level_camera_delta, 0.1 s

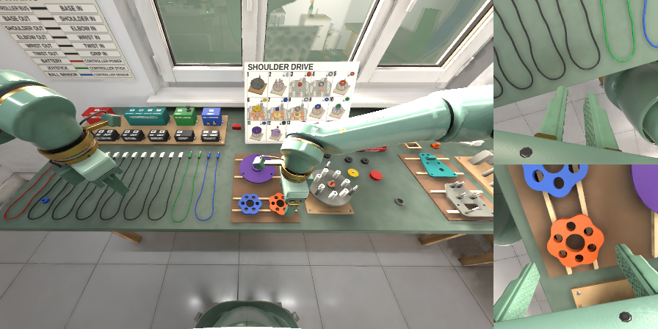R 114 432 227, 1 100 -1, 1 1 100, 86. L -304 337 204, 0 100 0, 85 0 -52, 20. Base. Head 0 51. Camera 495, 0 78 63, 100 0 0

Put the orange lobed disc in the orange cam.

R500506500500500501500 L500500500500500500500 B500500500
